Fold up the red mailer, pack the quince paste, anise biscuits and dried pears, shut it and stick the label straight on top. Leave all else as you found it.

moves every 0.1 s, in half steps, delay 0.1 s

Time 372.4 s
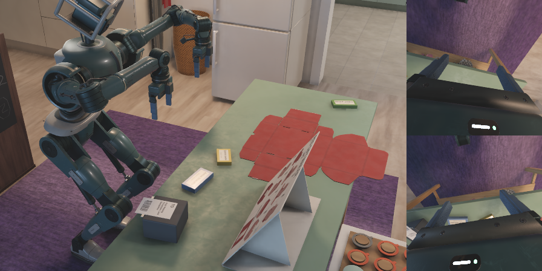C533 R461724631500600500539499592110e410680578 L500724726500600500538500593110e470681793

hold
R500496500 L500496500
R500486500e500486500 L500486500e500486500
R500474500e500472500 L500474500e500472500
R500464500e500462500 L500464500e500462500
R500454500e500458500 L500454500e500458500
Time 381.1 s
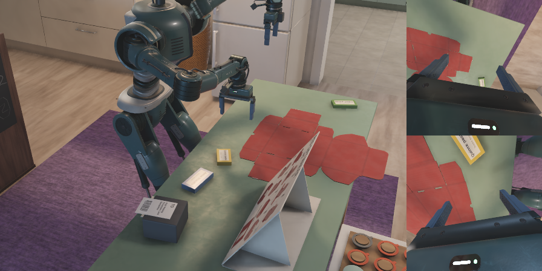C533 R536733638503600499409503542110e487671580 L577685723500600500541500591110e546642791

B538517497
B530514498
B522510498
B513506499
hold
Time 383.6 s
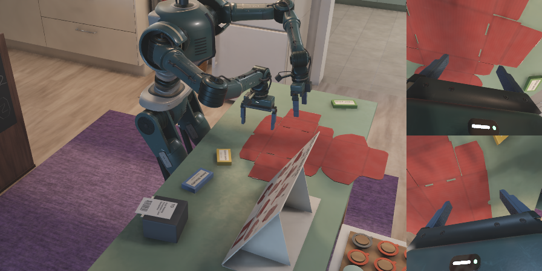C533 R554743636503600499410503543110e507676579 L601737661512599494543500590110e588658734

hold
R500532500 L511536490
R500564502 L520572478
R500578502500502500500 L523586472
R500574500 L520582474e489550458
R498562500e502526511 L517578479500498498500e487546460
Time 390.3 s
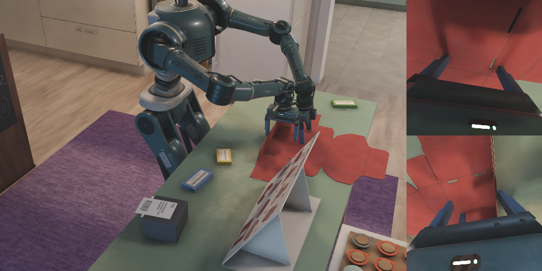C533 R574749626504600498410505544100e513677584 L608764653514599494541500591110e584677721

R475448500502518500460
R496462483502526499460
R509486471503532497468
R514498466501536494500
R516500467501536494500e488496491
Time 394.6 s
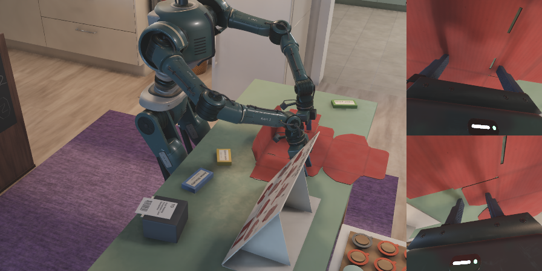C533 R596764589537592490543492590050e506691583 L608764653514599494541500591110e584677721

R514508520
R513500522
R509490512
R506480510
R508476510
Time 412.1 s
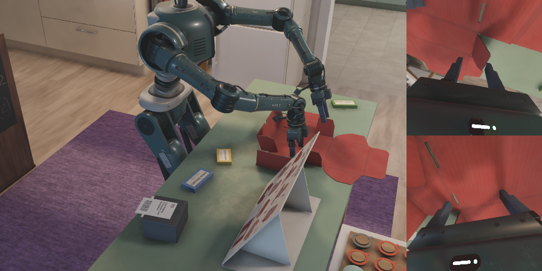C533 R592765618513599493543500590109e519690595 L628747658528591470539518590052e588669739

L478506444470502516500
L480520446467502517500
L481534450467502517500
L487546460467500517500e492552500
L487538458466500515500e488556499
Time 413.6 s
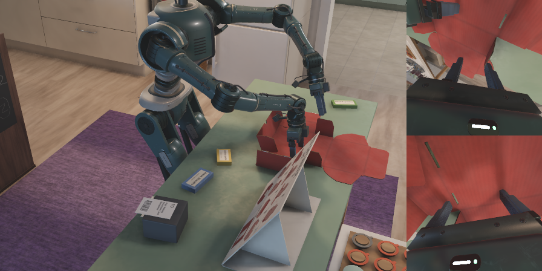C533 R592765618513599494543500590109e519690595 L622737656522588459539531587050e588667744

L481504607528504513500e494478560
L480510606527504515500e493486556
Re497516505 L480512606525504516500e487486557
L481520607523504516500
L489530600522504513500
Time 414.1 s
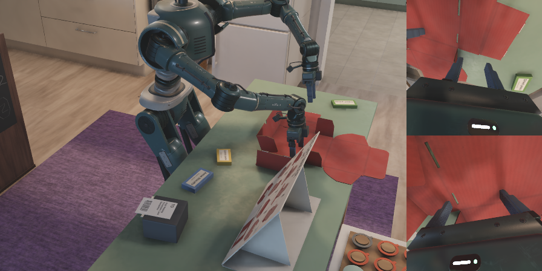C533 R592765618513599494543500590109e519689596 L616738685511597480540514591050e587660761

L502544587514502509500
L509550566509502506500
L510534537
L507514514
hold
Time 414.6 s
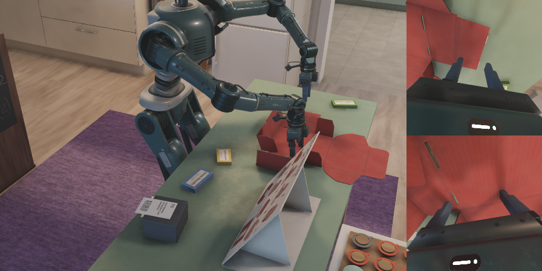C533 R592765618513599494543500590109e519689595 L616746703505599489541508591050e584663771

L502504499
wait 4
L505504497
L507506496
hold
hold
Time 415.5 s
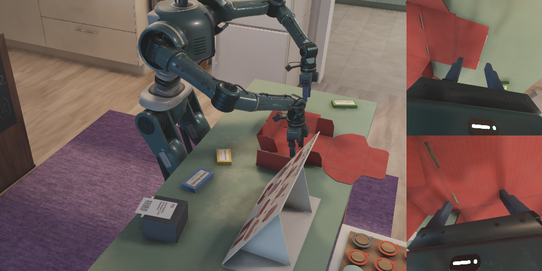C533 R592765618513599494543500590109e519689595 L617747703505599489541508591050e584663771

L502508499
L502538499e505508487
L503568497
L505574497
L505564497
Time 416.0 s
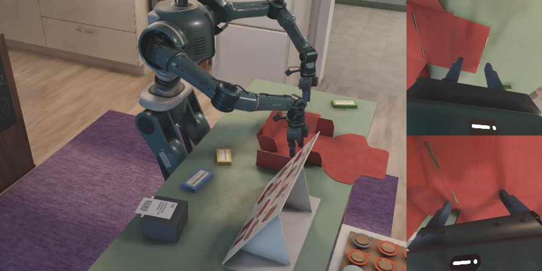C533 R592765618513599494543500590109e519689595 L617754702505599489541508591050e585666768

L503550497
L501538494
L497518485
L489508475
L490498473
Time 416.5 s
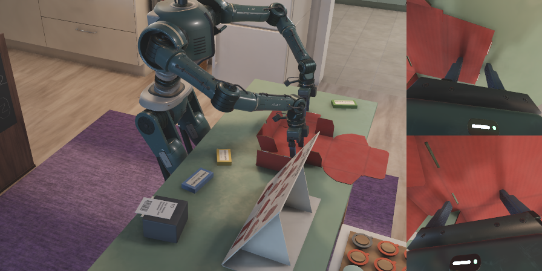C533 R592765618513599493543500590109e519689595 L617764702506599491540506591052e586671763

L494490482
L496480483
L494476480
L493472478498500501507e503482495
L492470473e504482493
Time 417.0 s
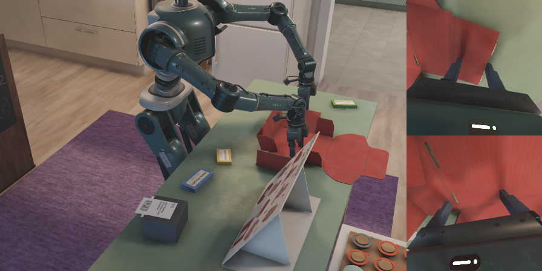C533 R592765618513599494543500590109e519689595 L616761700506599491541506591053e586670764

L489470467e501482496
L487468460
L482470453
L480474446
L477482439
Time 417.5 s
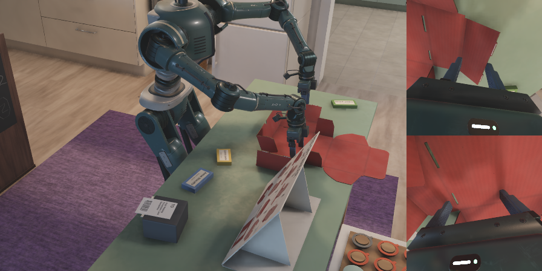C533 R592765618513599493543500590109e519689595 L614751695507600493540504592054e587664762

L474492434491502504500
L473506432
L475520433e506510458
L476536437e505514452
L479548442
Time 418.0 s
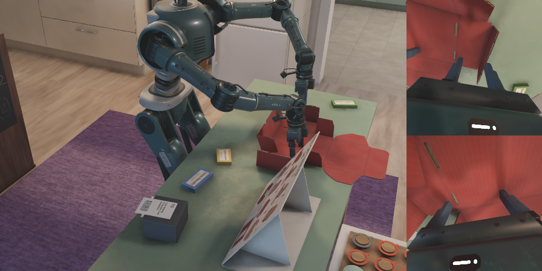C533 R592765618514599493543500590109e519689596 L607744680506599491540506591050e588662752

L485558451
L488564462
L487556466
L491552475
L497534487
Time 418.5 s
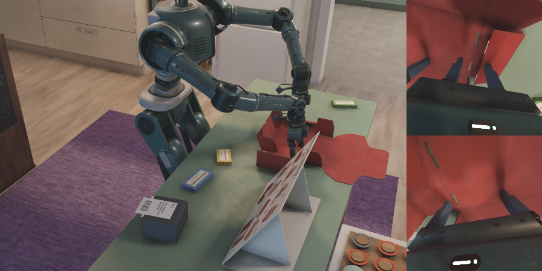C533 R592765618513599493543500590109e519689595 L602757668505599490540507591050e588670739

L501508496
L509468514e504474526
L520434537e507452551
Re499510506 L533432561e503452568
L538446575
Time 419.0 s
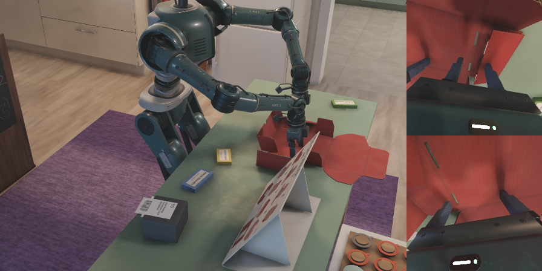C533 R592765618513599493543500590109e519690595 L603753670506599489541507591050e588667742

L540452575
L529452568501500502460
L496456544503500503460
L460468524506500501460
L432486509507500504460e495476511
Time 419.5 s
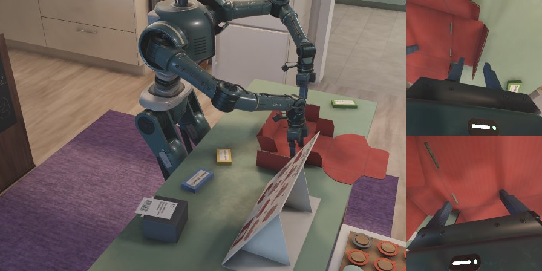C533 R592765618513599493543500590109e519689595 L608739688505599490541508591040e586659761

L419500504507500504500
L413504502507500504500
L413504502509500506500
L418506501509500506500
L426506501507500504500e504492482
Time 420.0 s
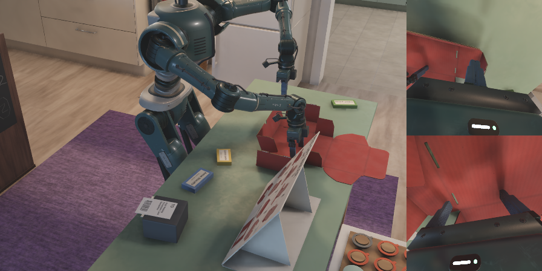C533 R592765618513599493543500590109e519689595 L586737691502600496541502591000e586656762

L452504501503500503500
L482502500
L496504499501500502500
hold
hold
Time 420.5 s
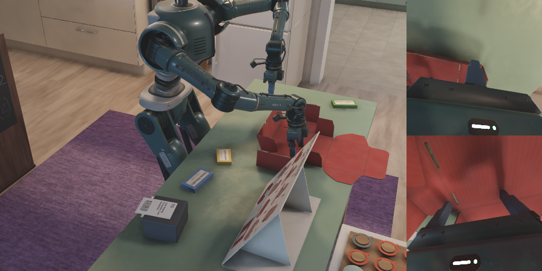C533 R592765618513599493543500590109e519689595 L574737691501600500541500591000e587655759

hold
L500548500
L498594501
L495614503e508556475
L500604502500502500500
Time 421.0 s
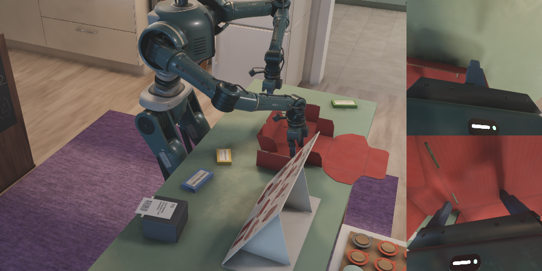C533 R592765618513599493543500590109e519689595 L573753692500600500540500591000e588663755

L528564492
L560522481
L575502476
L574502474
L570502465e502500472
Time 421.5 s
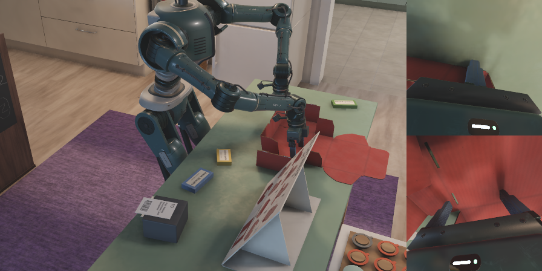C533 R592765618513599493543500590109e519689595 L585761688500600500541500591000e588668752

L560502454
L545502441
L524504430498500500500
L497504425485498501500
L474502428474498504500e497512485
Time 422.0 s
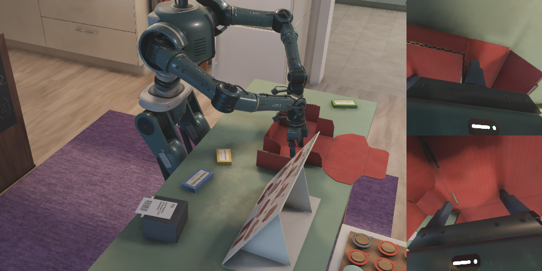C533 R593765618513599493543500590109e519690595 L596761673500600498541502591000e588671740

L452502440468500505500
L443502454466500504500
L460502476479498503500
L493502496496498501500
L529504517515500499500
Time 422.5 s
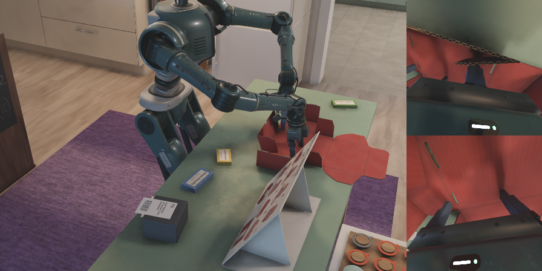C533 R592765618513599493543500590109e519689595 L585761661498597475540524589000e588674741

L556504540530502497500
L557496563531502497500e502476499
L543482573527502498500e504468517
L526450557519500498500e503456530
Re499512506 L511418533e503446533
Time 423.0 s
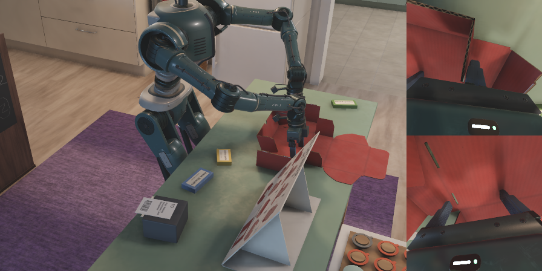C533 R593765618513599493543500590109e519690595 L596758676500600497541502591000e588669742

L502402517e499440531
L502408511502500500500e496448526
L501444502e497472512
L502482499
hold
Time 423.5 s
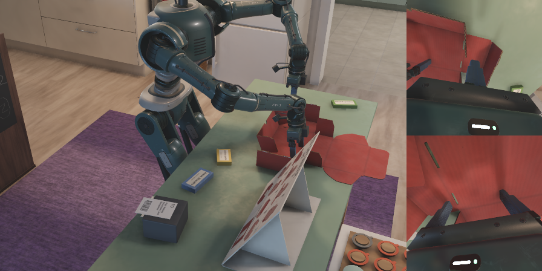C533 R593765618513599493543500590109e519689595 L596736680500600500541500591000e588656749

hold
R498486500 L517504488499500496540
R498438500 L532502479496500491540
R502398499500500498500 L533500475494500488540
R495390503500496500472 L530498478494500488540
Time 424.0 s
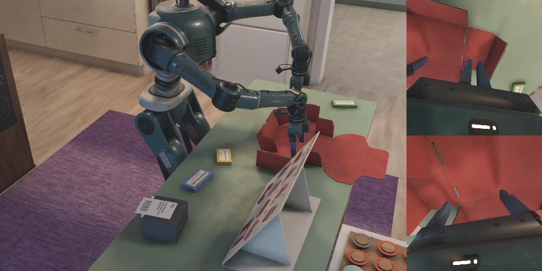C533 R592753618513599494542500591110e519684591 L602737676506600497541500591021e588657747

R484412517500474502500e493452478 L532500477494500488539
R470438530499450506500e494460482 L534500475494500488500
R461466536496438507500 L532500477494500488500
R456488539496432507500 L532500479494500488500
R456498539498430508500 L534498477494500488500
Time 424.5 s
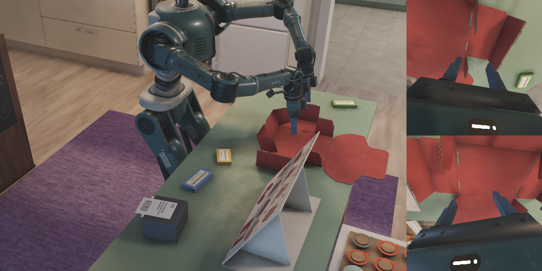C533 R585738625511599497505503600082e517676587 L610736670515599493541500591060e588657744

R458500540498430508500 L532498477494500488500
R458500541499432506500e499494498 L532500477494500488500
R458498541499432506500e500488498 L534500477495500487500
R456498539498430508500 L532498479495500487500
R456500539496430507500 L532498479494500488500e498496481
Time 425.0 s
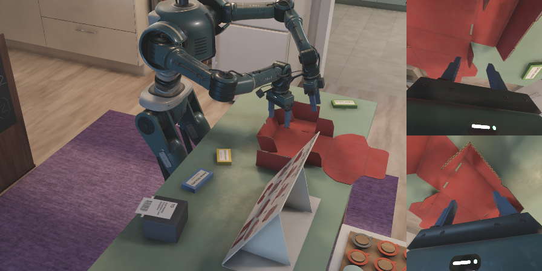C533 R573737636505600501442503581082e516674586 L619736664527596488541500591060e588658740

R458498538497434505500 L532498479494500490500e498498481
R463498535499440506500 L527498480496500491500
R477500521499462506500 L517500488497500493500
R489500510500484502500 L508500494
hold
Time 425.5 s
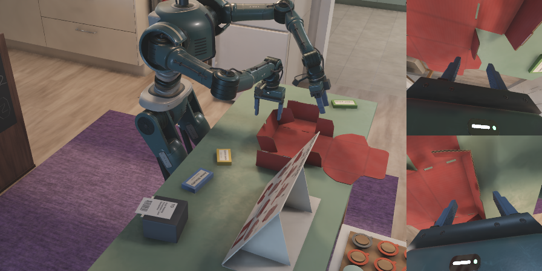C533 R565737644500600500410500543082e517674587 L626735660534593485541500591060e588658735

R500502500500500500500 L500500500
R500502498
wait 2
R500500500
hold
L498498501
hold
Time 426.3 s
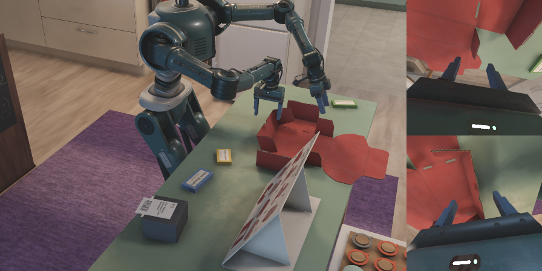C533 R564737644500600500410500543082e517674587 L626735659534593485541500591060e588659735

hold
hold
R502534499500498500494 L518528492500500498492
R502568499 L537554482
R502580499 L531564482
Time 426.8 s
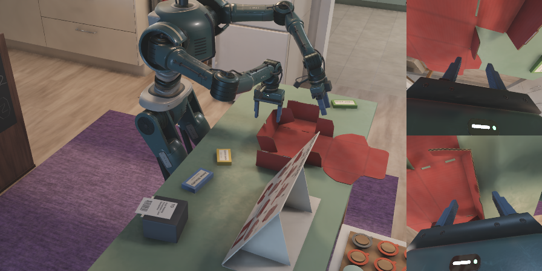C533 R564742644500600500409500542076e517675587 L628739659535593485541499591052e588660734

R500574500 L519556490
R500572502e501530513 L507552497
R502568500500500500460 L502546500498500500460
R507542496500500500460 L499530496498500500460
R512512494500500500460 L497510493500500500460
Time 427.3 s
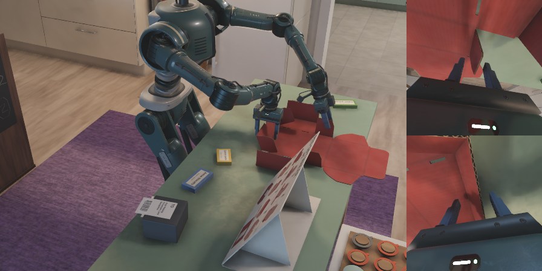C533 R565762644500600500409500542062e517685591 L632753657534593485541500591039e586671728

R516498493500500498460 L496498493500500500466
R516498493500500498460 L497498495
R512500494500500500460 L499500496
R504502499
R500512500
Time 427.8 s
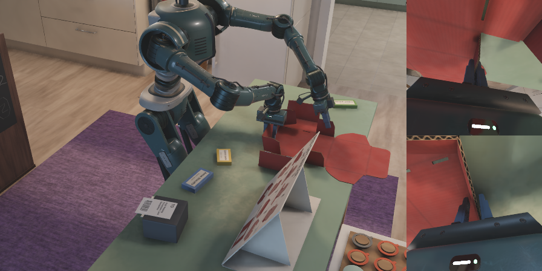C533 R568762642500600500409500542018e518686592 L631753655534593485540500591003e586672726

R498522500
R494520501
R494518501
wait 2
L484488509500500500504
L463476518e510464529
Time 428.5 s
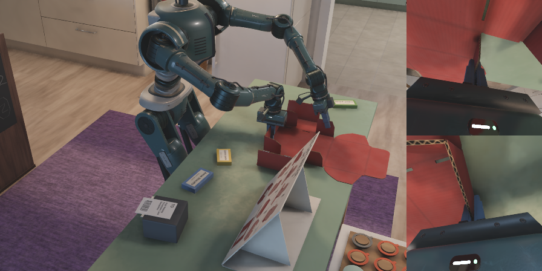C533 R569763642502600499409502542003e518686592 L631753655534593484541501591002e586672726

L446478520501502502500
L440486521
L436496520501504506504
L434504520
L434516520e504494519
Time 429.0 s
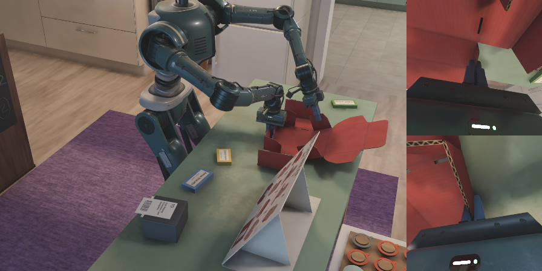C533 R568763643501600500409501540003e518686592 L620748661537592485540499592003e588665735

L437524516e501498513
L441534515e501508506
L447540515501504506500
L462538506
L480536499500504508500
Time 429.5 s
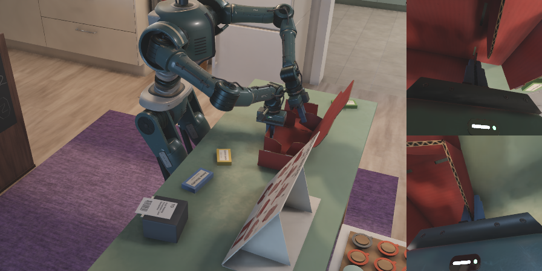C533 R568763643500600500409500540003e518686592 L607755667537592485539499592003e588666738

L489536495
L495538495501504506500
L497546495
L497556497499502504500
L495550497
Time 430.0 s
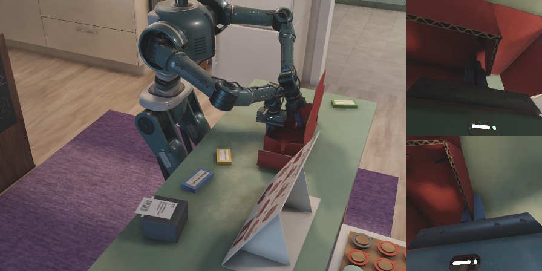C533 R568763642501600500409501541003e518687592 L606760667534593486540499591003e588669737

hold
R502502499500500500500 L502504499500500500500
hold
hold
hold
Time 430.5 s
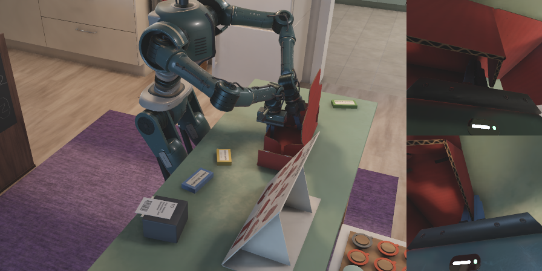C533 R569763642500600500409500541003e518687592 L606763667534593486540499592003e588671737

hold
R500512500500502500504 L497518497500502500500
R499518498 L495530497500502502500
R499520498 L495532497
hold
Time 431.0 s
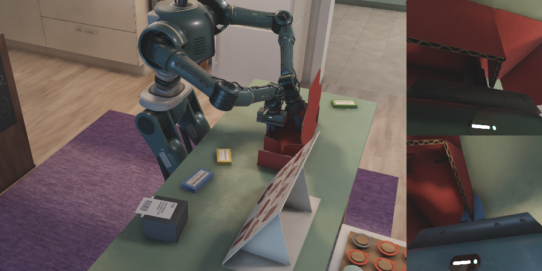C533 R569763642501600500409501541003e518687592 L606763667534593486540499592003e588672737

hold
hold
L495532497
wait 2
R499510498500502502523
R499504498
